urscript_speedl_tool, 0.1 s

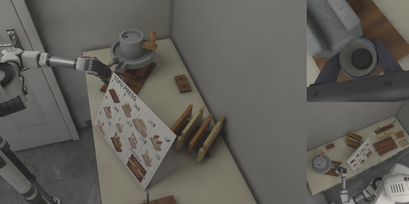R -182 946 982, 44 80 42, 69 0 -72, 59. Base. Camera 1020, 0 75 66, 100 0 0

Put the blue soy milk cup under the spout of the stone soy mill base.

speedl(in_tool([0.000, 0.000, 0.000, 0.00, 0.00, 0.00]), a=5)
rq_move(65)
set_base([0.000, 0.000, 0.00])
